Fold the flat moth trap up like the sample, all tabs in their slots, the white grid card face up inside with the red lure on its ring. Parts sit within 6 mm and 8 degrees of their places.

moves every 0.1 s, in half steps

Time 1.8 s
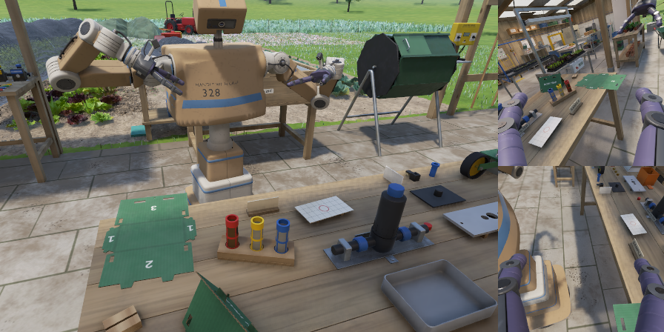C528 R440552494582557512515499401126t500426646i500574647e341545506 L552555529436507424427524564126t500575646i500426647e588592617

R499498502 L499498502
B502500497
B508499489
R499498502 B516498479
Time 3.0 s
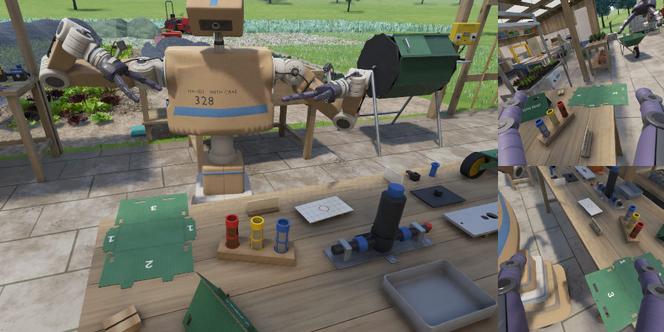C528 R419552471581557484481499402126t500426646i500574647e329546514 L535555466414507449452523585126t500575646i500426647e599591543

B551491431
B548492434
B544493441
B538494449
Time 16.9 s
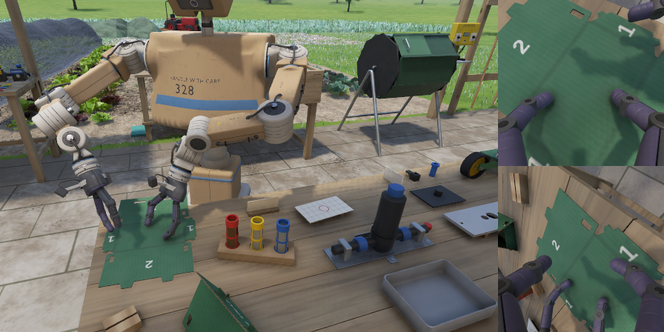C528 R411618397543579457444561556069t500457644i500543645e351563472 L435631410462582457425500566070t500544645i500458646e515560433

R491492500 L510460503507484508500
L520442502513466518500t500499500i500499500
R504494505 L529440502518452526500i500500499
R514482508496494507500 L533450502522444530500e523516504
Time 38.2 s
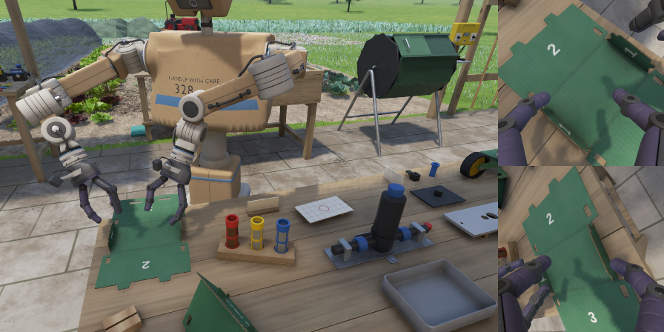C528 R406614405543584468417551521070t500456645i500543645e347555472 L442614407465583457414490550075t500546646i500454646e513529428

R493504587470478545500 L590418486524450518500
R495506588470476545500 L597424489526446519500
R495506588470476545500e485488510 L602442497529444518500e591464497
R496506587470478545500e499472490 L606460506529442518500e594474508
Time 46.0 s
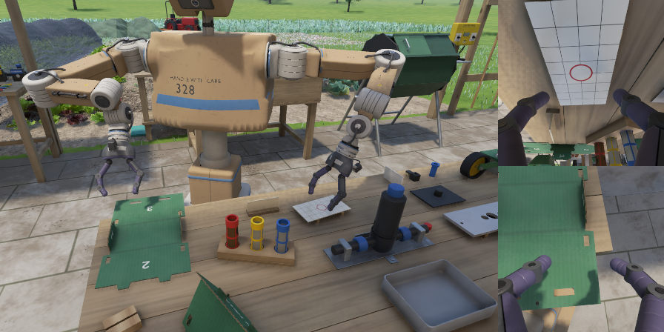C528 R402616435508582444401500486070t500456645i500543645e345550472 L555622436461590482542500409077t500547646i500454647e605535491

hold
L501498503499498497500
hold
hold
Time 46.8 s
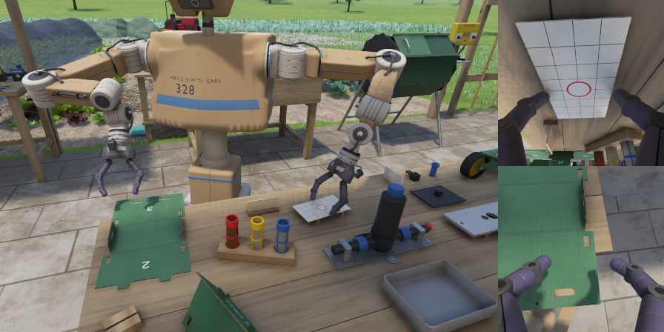C528 R402617434508582444401500486070t500456645i500543645e345550472 L556628436462591482542500409076t500547646i500454647e605535490

L498512504t500490492i500512487
L498506504t500489491i500512488
Lt500493500i500504504
L499500502t500495505i500508508
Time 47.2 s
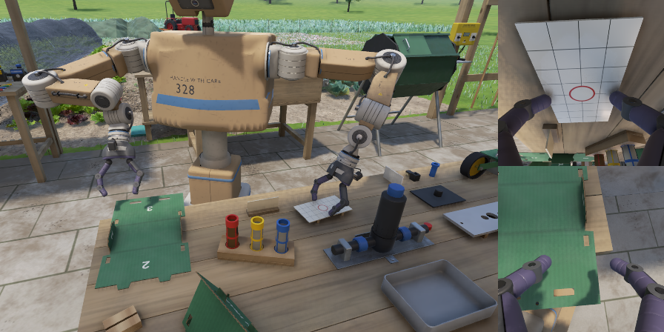C528 R402617434508582444401500486070t500456645i500543645e345550472 L556629436462591482542500409066t500540641i500458641e605535489

Lt500495506i500511507
Lt500492498i500514498
Lt500490496
hold
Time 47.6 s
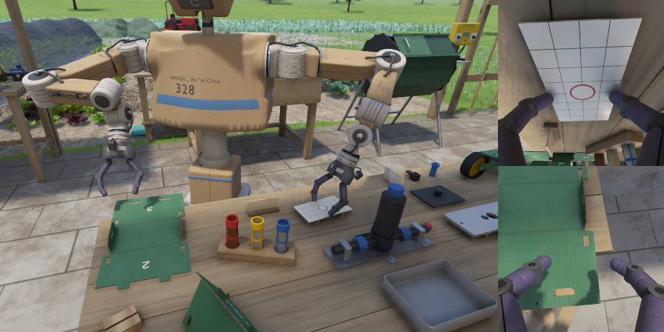C528 R402617434508582444401500486070t500456645i500543645e345550472 L556629436461591483542500409065t500541642i500459642e605535489

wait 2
L499498502
L499494502
L499488502
L497480501
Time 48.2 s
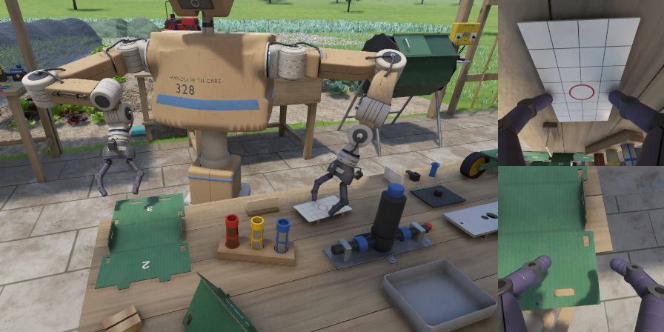C528 R402617434508582444401500486070t500456645i500543645e345550472 L556628436462591483542500409065t500540642i500459642e605535489

L496472503
L498470504e500502512
L499478502e499506506
hold
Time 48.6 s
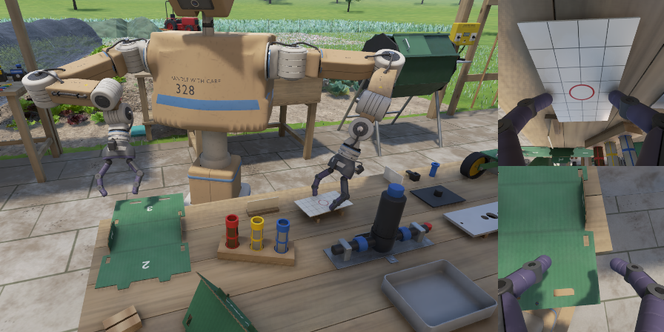C528 R402617434508582444401500486070t500456645i500543645e345550472 L555623436462591482542500409065t500540642i500459642e606535492

L499496502
hold
hold
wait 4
L490476501
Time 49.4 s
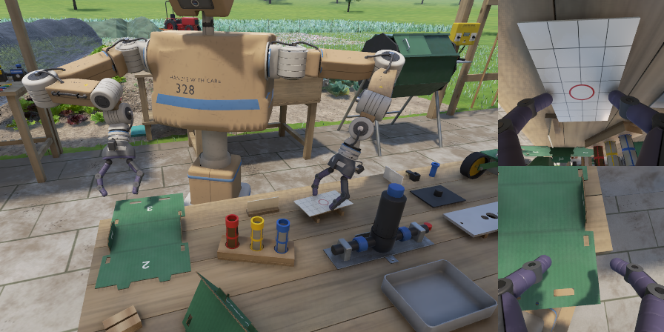C528 R402617434508582444401500486070t500456645i500543645e345550472 L556623436462591482542500409065t500540642i500459642e606535492

L476452498
L452436492500502500500
L430434487500504500500
L416432483500504500500
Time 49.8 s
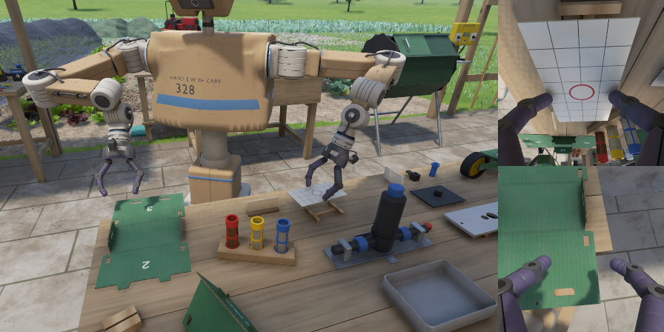C528 R402616435508582444401500486070t500456645i500543645e345550472 L547612434462591482541500409065t500540642i500459642e605534488

L413436484500504500500
L408446484500506500500
L404458484
L398470483502504501500
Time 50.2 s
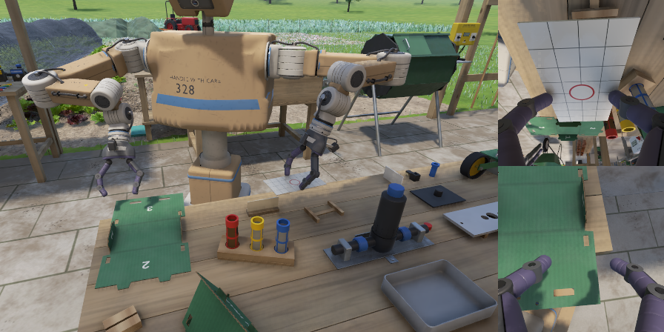C528 R402617434508582444401500486070t500456645i500543645e345550472 L529602430462591484538500408065t500540642i500459642e600531470

L396480482502504501500e439476391
L394484481500504500500e426474393
L397484480500504500500e420476404
L396486482500504500500
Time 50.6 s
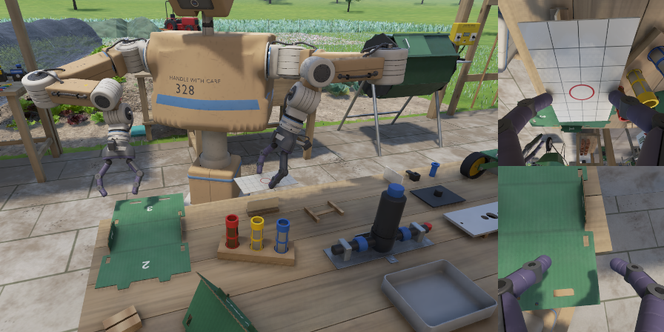C528 R402617434508582444401500486070t500456645i500543645e345550471 L507599426461591486535500406065t500540642i500459642e585526448

L394488481499506502500
L394494481
L396498482499504502500
L396502482500504500500
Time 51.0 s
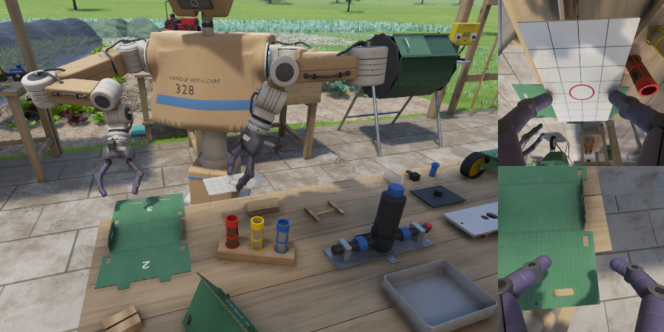C528 R402617434508582444401500486070t500456645i500543645e345550471 L486598421461591487532501405065t500540642i500459642e566525434

L396504482500504500500
L396506482499504502500e396498470
L397508480497504501500
L399510481497504501500
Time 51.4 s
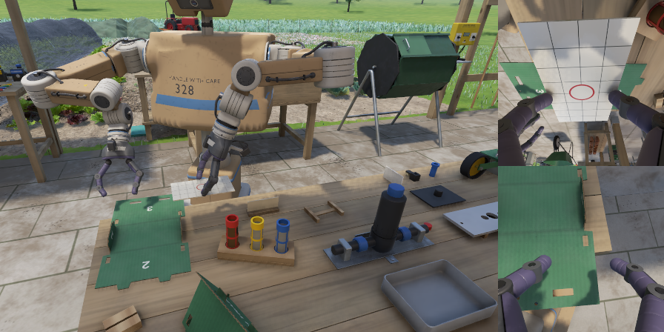C528 R402617434508582444401500486070t500456645i500543645e345550471 L464599417461591489529501404065t500540642i500459642e544524427

L399514481499504502500
L403526481499504502500
L410540480
L418554483497504501500
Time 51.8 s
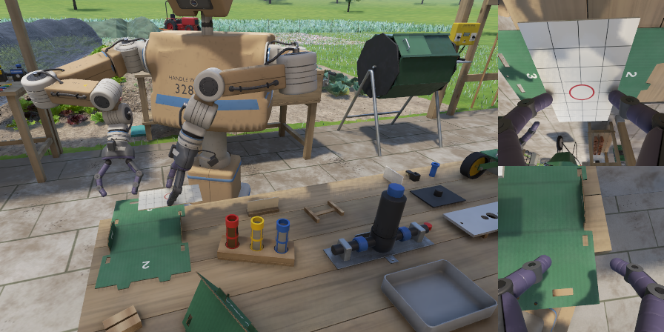C528 R402617434508582444401500486070t500456645i500543645e345550471 L443605412461591490527501404065t500540642i500459642e523529426

L422562484
L434560487497502501500
L449548488499502502500
L473528492
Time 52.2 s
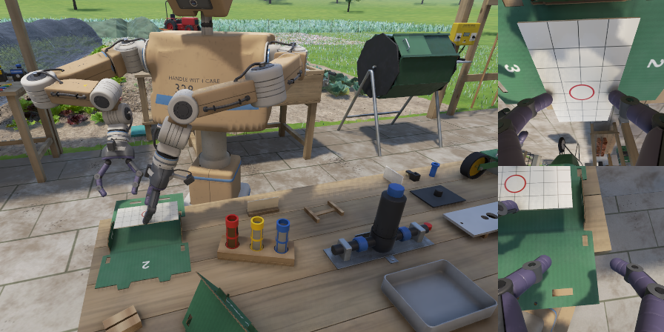C528 R402617434508582444401500486070t500456645i500543645e346550471 L429617410460591491525501403065t500540642i500459642e507537430

L493510496
hold
hold
hold
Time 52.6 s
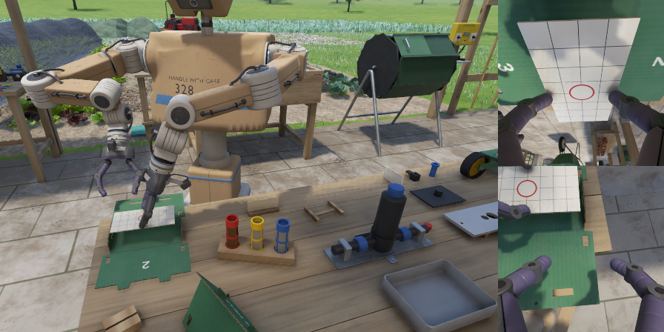C528 R402617434508582444401500486070t500456645i500543645e346550471 L427619409460591491524501403065t500540642i500459642e506538431

hold
hold
L506498501
hold
L506498501
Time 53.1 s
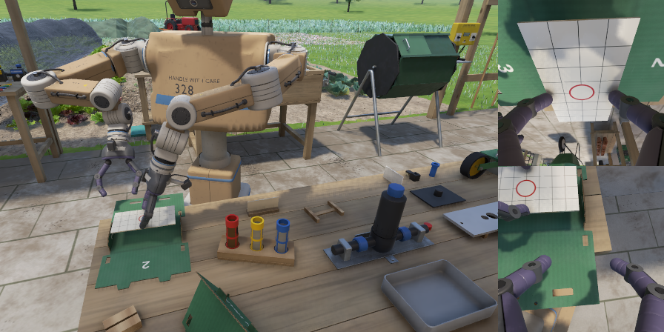C528 R402617434508582444401500486070t500456645i500543645e345550471 L428619409460591491524501403065t500540642i500459642e506538431

hold
hold
L504524502
L503550499
L503552499498498499500
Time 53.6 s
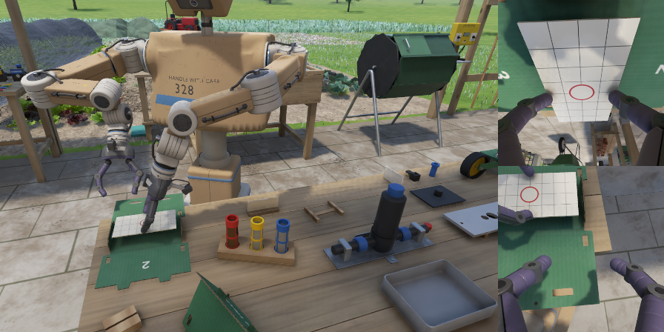C528 R402617434508582444401500486070t500456645i500543645e345550471 L428624409460591491524501403065t500540642i500459642e505541431

L504536500
L504524502
L504516502500500500500
hold
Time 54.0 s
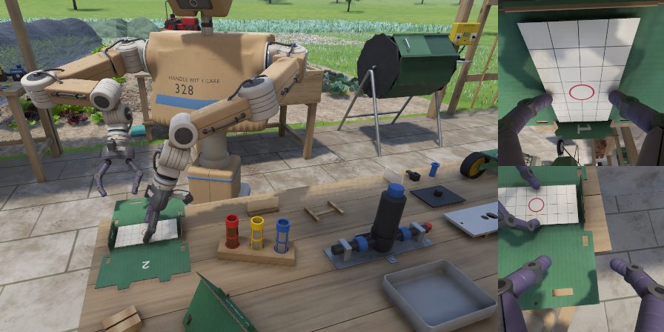C528 R402617434508582444401500486070t500456645i500543645e345550471 L428631408460591490525500403065t500540642i500459642e504545432

Lt500494499i500511498
L502494501t500498500i500504500
L502492501t500501502i500499502
L504490502t500503503i500496504
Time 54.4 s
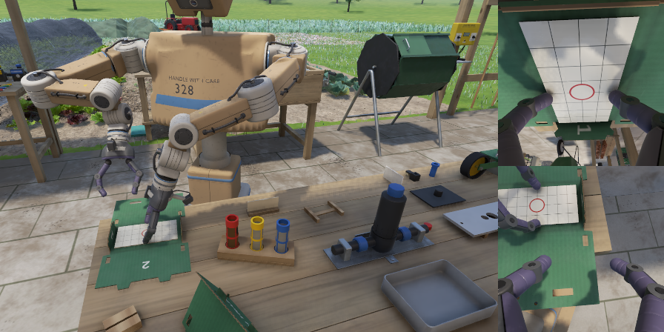C528 R402617434508582444401500486070t500456645i500543645e345550471 L428631408460591490525500403066t500541642i500459643e504545432

L505486503t500499500i500502500
L509466505t500495498i500509497
L518446508500498500500t500498497i500505494
L553438520500492500500t500495494i500510488e560458474
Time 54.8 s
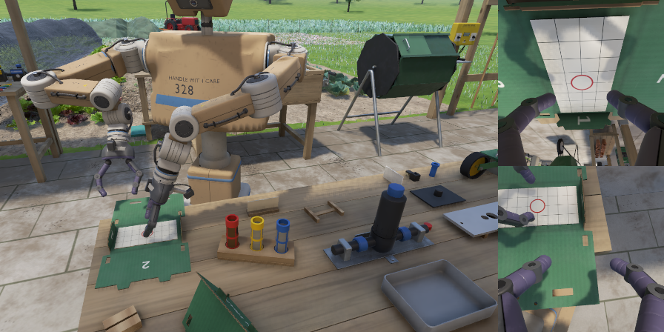C528 R402617434508582444401500486070t500456645i500543645e345550471 L430625409460591490526500403058t500538642i500464641e507542431

L588440530500488500500t500491488i500508489e593458469
L610440537500484500500i500503493
L615442540502484501500i500501497
L614448538502484501500t500499501i500503499
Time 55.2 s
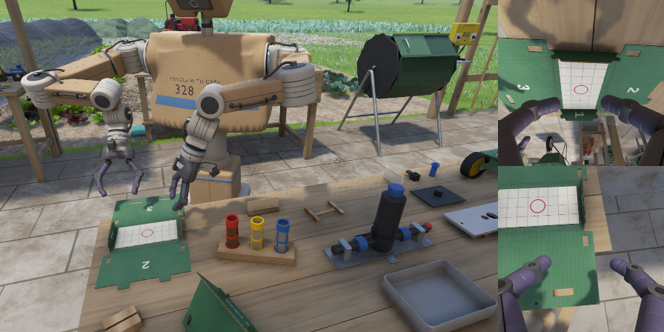C528 R402617434508582444401500486070t500456645i500543645e346550471 L449613415461591485536500407043t500529631i500470631e528534425

L619454533500484500500t500503508i500507498
L627466526501484498500t500504504i500502500
L631478519501484498500t500499496e615482522
L634488514503484499500t500497494i500498501e622486535
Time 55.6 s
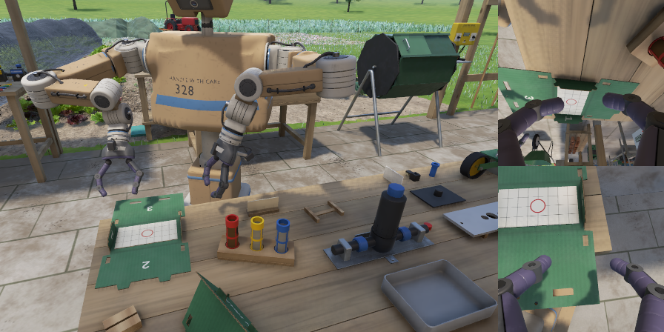C528 R402617434508582444401500486070t500456645i500543645e345550471 L474606420463591480546499411042t500532634i500474630e552529428

L630492512503484499500t500501497i500499500
L630494512501484498500t500499498i500503499
L632492513500484500500t500498499i500499500
L632492513500484500500
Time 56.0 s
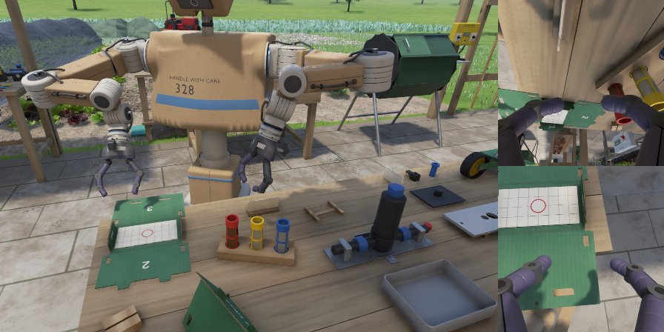C528 R402617434508582444401500486070t500456645i500543645e345550472 L501604423465590476556500417039t500530630i500474630e578529441

L633492511501484498500t500499500
L631494510501484498500
L629498509500484500500
L627502506500484500500
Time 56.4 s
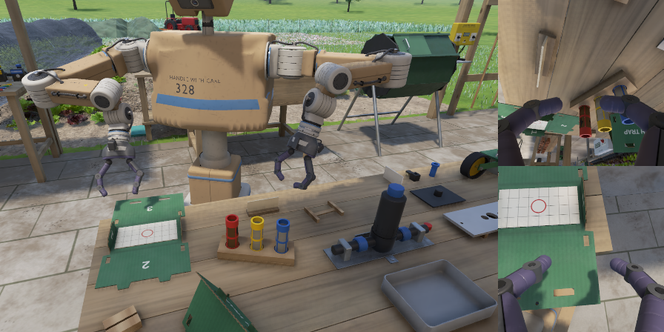C528 R402617434508582444401500486070t500456645i500543645e345550472 L528603424467590472565500424040t500528630i500472631e599532467

L628506504501484498500
L627508501499484497500
L629508502498484499500e515514597
L629508502498484499500e509516583
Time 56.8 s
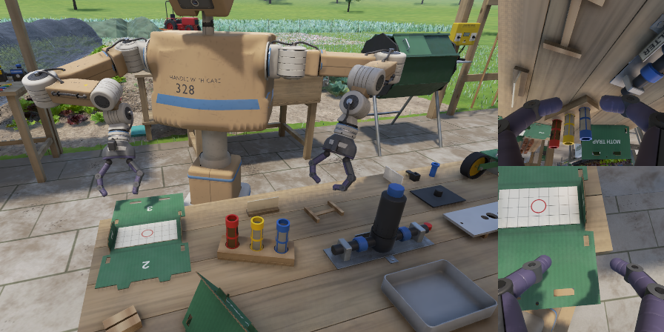C528 R402617434508582444401500486070t500456645i500543645e345550472 L555605425471590468573500432040t500528630i500472631e605534491

L626508503500486500500e502514563
L629508502500484500500
L630508501498484499500
L628512500499484497500
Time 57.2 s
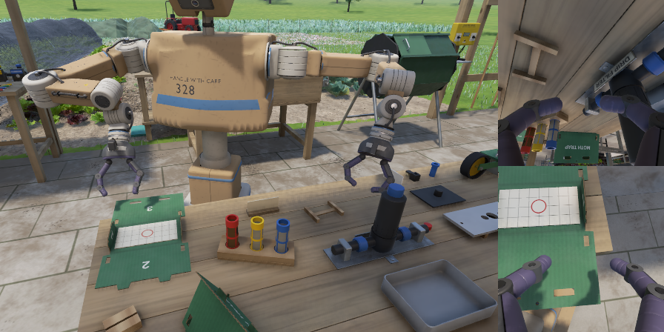C528 R402616434508582444401500486070t500456645i500543645e345550472 L582608425473590465580501440040t500528630i500472631e606536502

L625520496499484497500
L620534486499484497500e501502473
L615548477499486497500
L608556470499486497500
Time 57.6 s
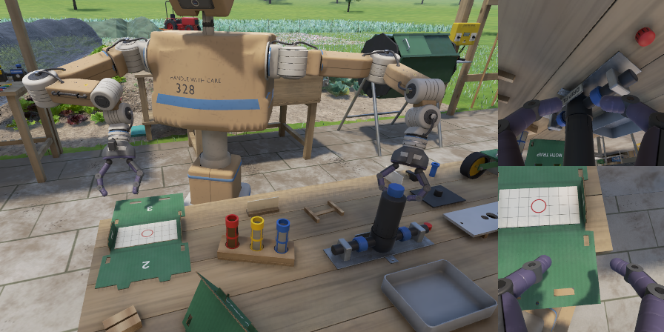C528 R402616435508582444401500486070t500456645i500543645e345550472 L607615422477590462586501448040t500528630i500472631e606535498

L605562471499486497500
L590554474499486497500
L572542478499490497500
L540522485499494497500
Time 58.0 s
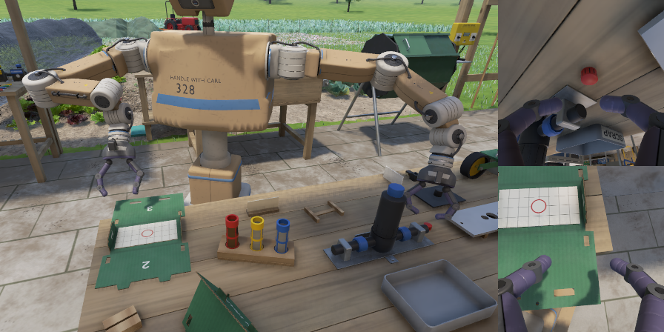C528 R402617434508582444401500486070t500456645i500543645e345550472 L627626417480590461590501456040t500528630i500472631e604536482

L513506493
hold
hold
hold
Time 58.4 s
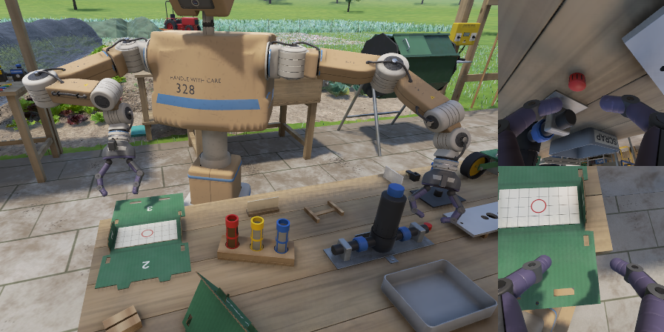C528 R402616435508582444401500486070t500456645i500543645e345550472 L629627416481590460590500457040t500528630i500472631e603537480

hold
L495496502
L492496502
hold
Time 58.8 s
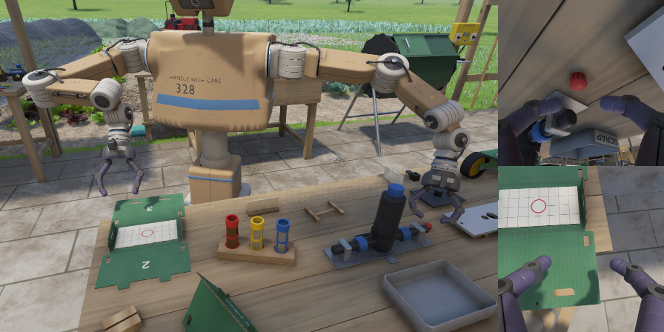C528 R402617434508582444401500486070t500456645i500543645e345550472 L628628416481590460590500457040t500528630i500472631e603537480

hold
L497494501
hold
L497498501t500499500i500501500
L499516502t500497499i500504499
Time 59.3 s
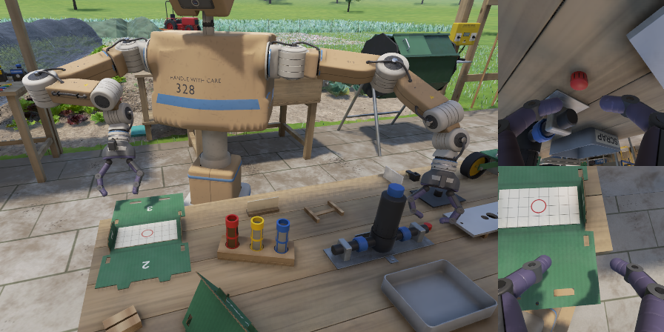C528 R402616434508582444401500486070t500456645i500543645e345550472 L628628416481590460590500457039t500528630i500472631e603537480

L500534504t500496500i500504500
L500534504t500498500i500502500
L498520504500500500500t500498501i500501501
L498506504t500500499i500503499
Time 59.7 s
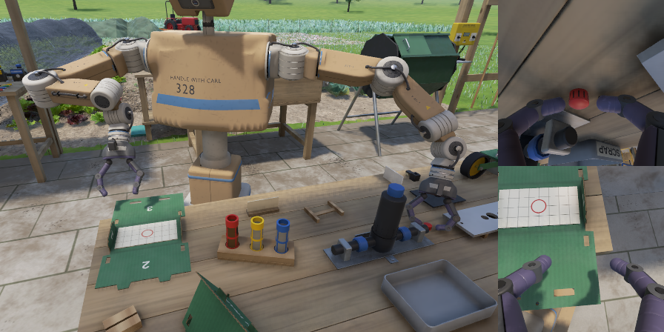C528 R402617434508582444401500486070t500456645i500543645e345550472 L628634416481590461590500457033t500525630i500475631e602539477

Lt500501500i500501500
Lt500499500i500504499
Lt500495501i500505501
Lt500488500i500510500
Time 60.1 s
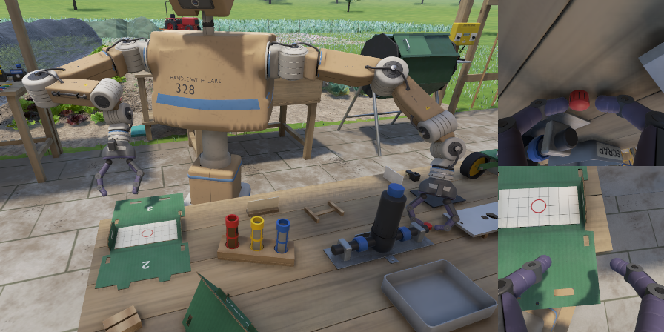C528 R402617434508582444401500486070t500456645i500543645e345550472 L628634416481590460590500457025t500522630i500480630e602539477

Lt500498499i500502499
Lt500499500i500504500
Lt500502499i500503499
Lt500499499i500506498
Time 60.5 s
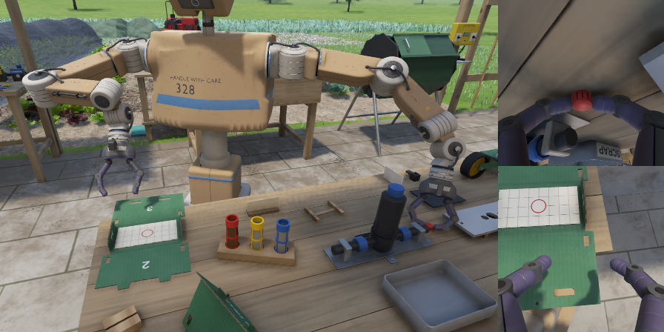C528 R402617434508582444401500486070t500456645i500543645e345550472 L628634416481590460590500457020t500520630i500484630e602539477

Lt500497498i500507496
Lt500496498i500506497
Lt500494498i500507498
L499490502
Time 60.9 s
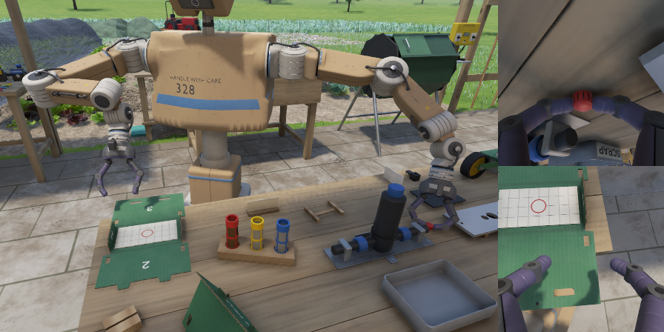C528 R402617434508582444401500486070t500456645i500543645e345550472 L628634416481590461590500457017t500519629i500485630e602539477

L499482502
L499470502i500508496
L496464503i500508496
L496472503
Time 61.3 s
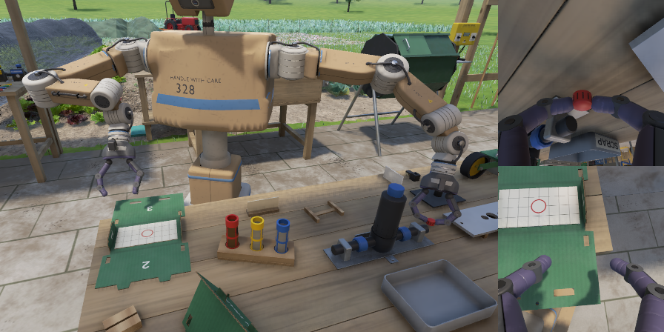C528 R402616434508582444401500486070t500456645i500543645e345550472 L628629416481590460590500457017t500519629i500485630e603537479

hold
hold
hold
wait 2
L500494504
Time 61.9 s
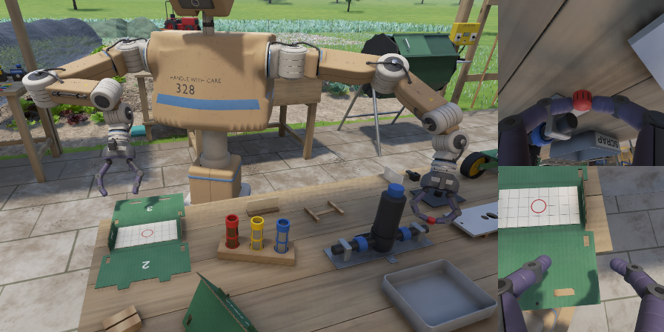C528 R402617434508582444401500486070t500456645i500543645e345550472 L628629416481590460590500457017t500519629i500485630e603537479

hold
hold
hold
L473470508500502500500
L444442515500506500500
